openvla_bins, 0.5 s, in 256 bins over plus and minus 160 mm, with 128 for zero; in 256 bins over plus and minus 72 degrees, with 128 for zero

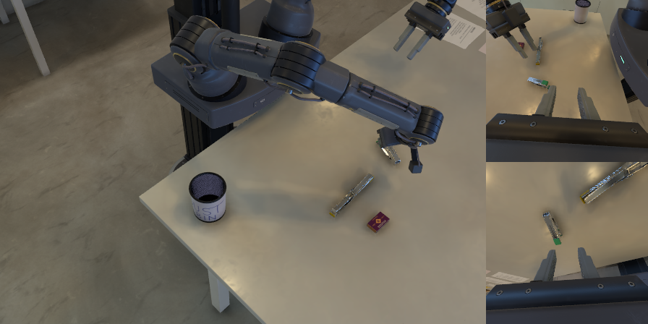R 386 -60 1358, -5 9 99, -98 19 -7, 36. L 440 -303 1412, -58 79 21, -65 -60 47, 36. Base. Camera 1923, 0 -61 -79

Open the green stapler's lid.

153 106 162 115 113 112 84 128 128 128 128 128 128 83 128 128 128
